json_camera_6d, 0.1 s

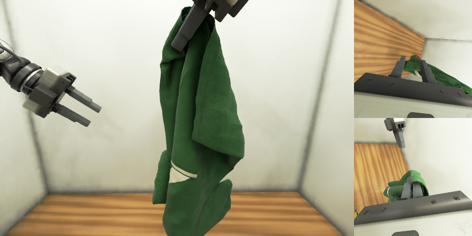R 6 -133 279, -51 48 72, 16 -76 63, 3. L -221 -8 413, 71 55 43, 67 -71 -20, 40. Base. Head -3 14. Camera 1313, 0 -97 -25
{"right": {"position": [0.006, -0.133, 0.279], "rotation": [-0.848, -0.431, -0.309, 0.160, -0.763, 0.626], "gripper": 0.003}, "left": {"position": [-0.221, -0.008, 0.413], "rotation": [-0.198, -0.433, 0.880, 0.671, -0.714, -0.200], "gripper": 0.040}, "base": [0.000, 0.000, 0.000], "head": [-0.052, 0.251]}

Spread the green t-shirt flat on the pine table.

{"right": {"position": [0.006, -0.134, 0.279], "rotation": [-0.848, -0.430, -0.309, 0.159, -0.764, 0.626], "gripper": 0.006}, "left": {"position": [-0.221, -0.008, 0.413], "rotation": [-0.198, -0.433, 0.880, 0.671, -0.714, -0.200], "gripper": 0.040}, "base": [0.000, 0.000, 0.000], "head": [-0.052, 0.251]}
